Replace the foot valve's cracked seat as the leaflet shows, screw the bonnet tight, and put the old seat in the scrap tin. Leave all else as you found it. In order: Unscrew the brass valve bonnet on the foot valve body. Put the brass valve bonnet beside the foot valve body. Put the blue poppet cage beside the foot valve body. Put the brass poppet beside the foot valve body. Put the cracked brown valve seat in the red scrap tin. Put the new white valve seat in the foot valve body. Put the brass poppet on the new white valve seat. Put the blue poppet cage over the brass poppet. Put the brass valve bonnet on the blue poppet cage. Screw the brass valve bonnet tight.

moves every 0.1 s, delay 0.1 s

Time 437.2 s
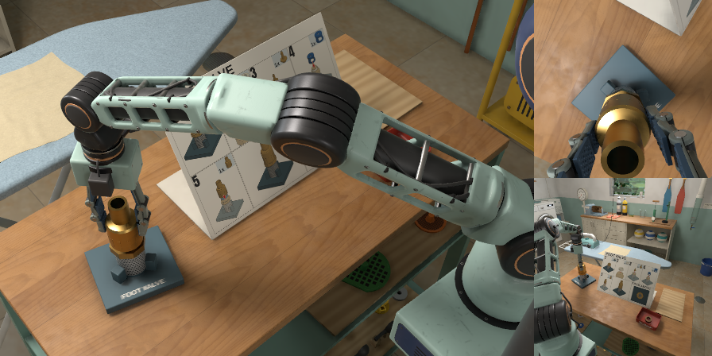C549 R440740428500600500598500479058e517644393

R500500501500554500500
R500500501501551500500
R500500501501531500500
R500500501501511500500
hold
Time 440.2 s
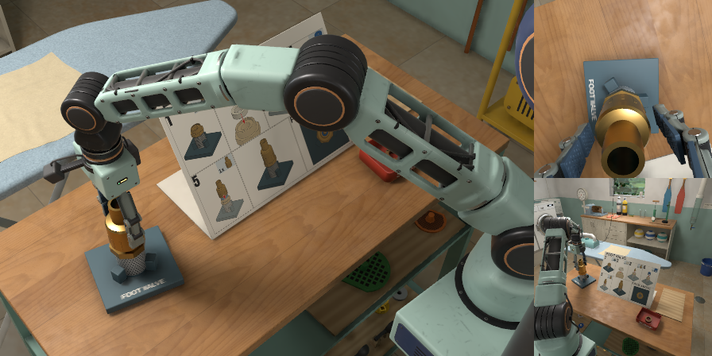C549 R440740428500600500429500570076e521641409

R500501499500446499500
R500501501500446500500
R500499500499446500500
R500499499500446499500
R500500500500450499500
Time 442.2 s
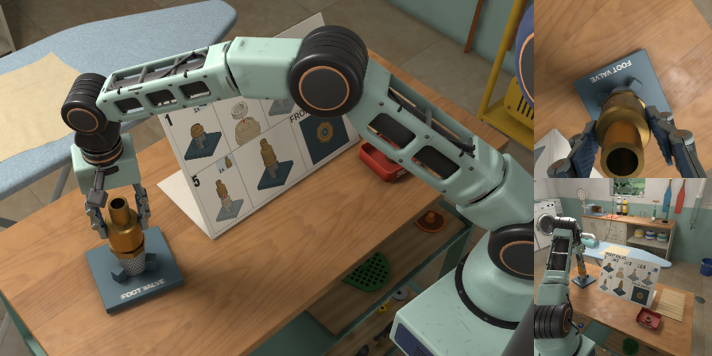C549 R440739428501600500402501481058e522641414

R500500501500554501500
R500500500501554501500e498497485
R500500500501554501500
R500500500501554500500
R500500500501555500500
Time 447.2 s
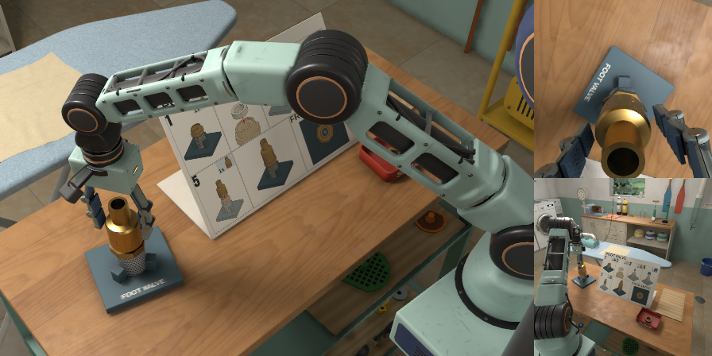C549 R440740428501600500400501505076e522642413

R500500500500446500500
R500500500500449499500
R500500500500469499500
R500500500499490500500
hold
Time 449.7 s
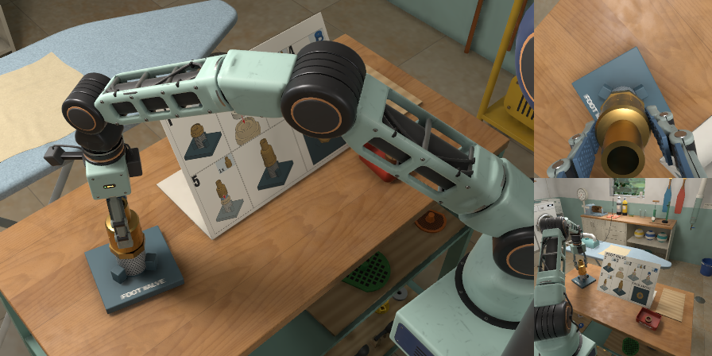C549 R440740428500600499488501599058e520641404

R500500501501554501500
R500500501501554501500e496502485
R500500501500554500500
R500500501500554500500
R500500501500554500500
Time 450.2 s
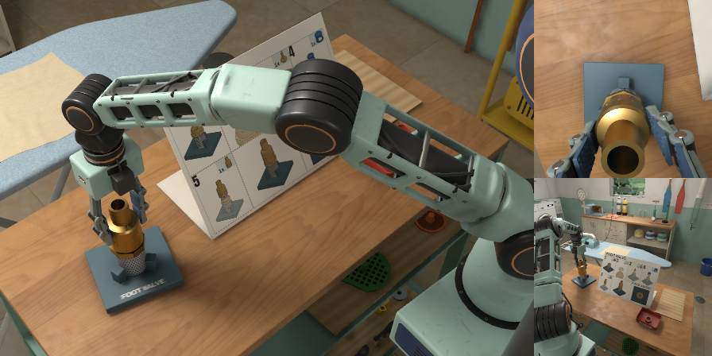C549 R440740428500600500580500561058e518642398

R500500501501553500500
R500500501501553500500
R500500501501554500500
R500500501500553500500e496507487
R500500501500543500500
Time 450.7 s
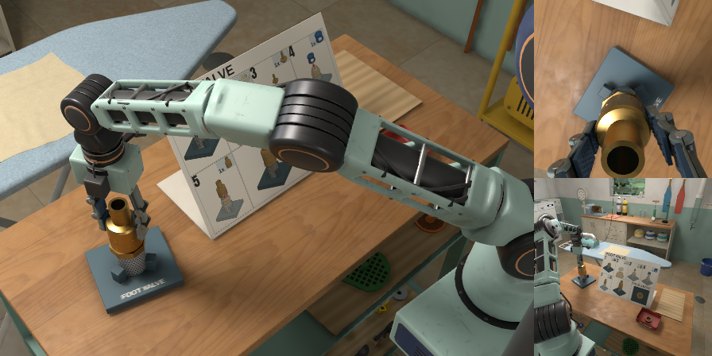C549 R440741428500600500593500462058e516645392

R500500501501534500500
R500500500501531500500
R500500500501529500500
R500500500500518501500
R499500500500507501500
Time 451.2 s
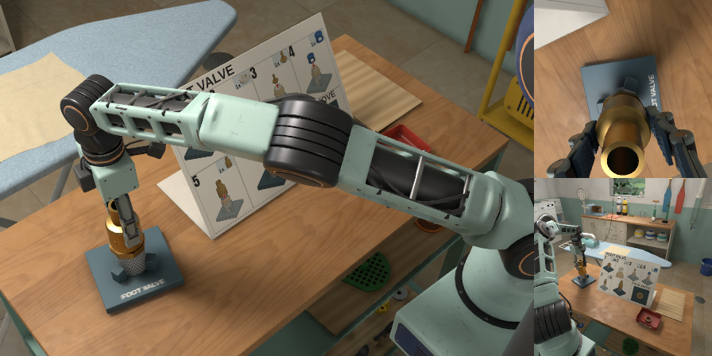C549 R440741428501600500549500413058e515647388

hold
hold
R500500500500500500526
hold
R500500500
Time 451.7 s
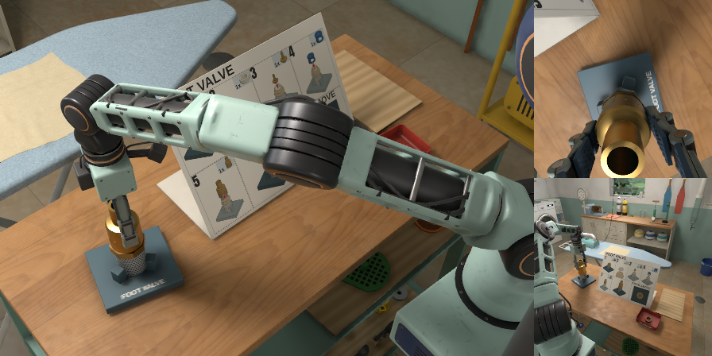C549 R440741429500600500544500410064e515647388

hold
R500500500
hold
R500499500
R500493500
R500485500
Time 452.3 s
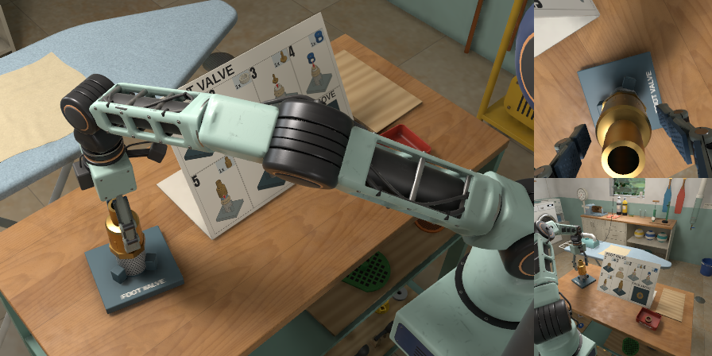C549 R440740429500600500544500410084e515647388

R500471500
R501459499
R503451499
R507450498
R516456496
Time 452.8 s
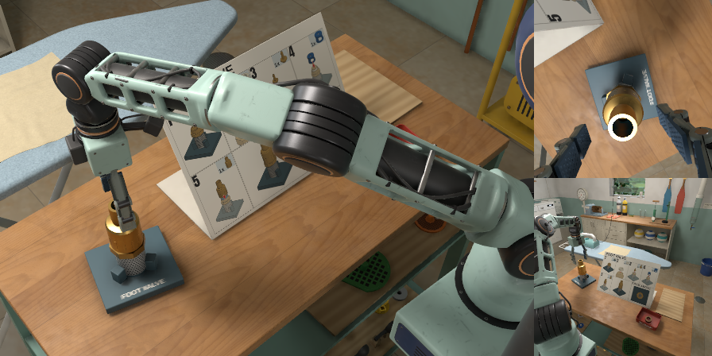C549 R440723428500600500544500410084e519641389

R524465493
R523478493
R516490495
R507498498
hold
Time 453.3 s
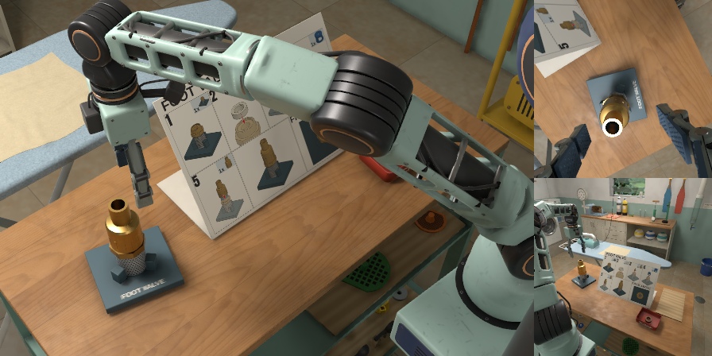C549 R450706425499600500544500410084e528628385

hold
hold
hold
hold
hold
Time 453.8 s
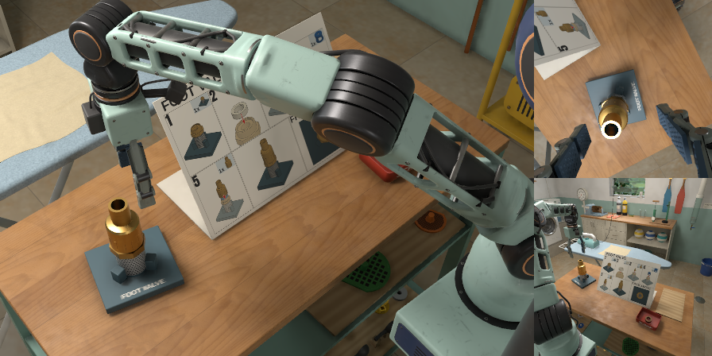C549 R451706425500600500544500410084e528628385

hold
hold
hold
hold
hold
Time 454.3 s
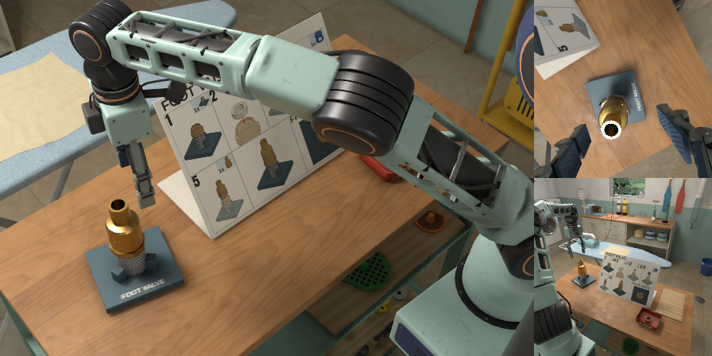C549 R451706425500600500544500410084e528628385

hold
hold
hold
hold
hold
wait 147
done
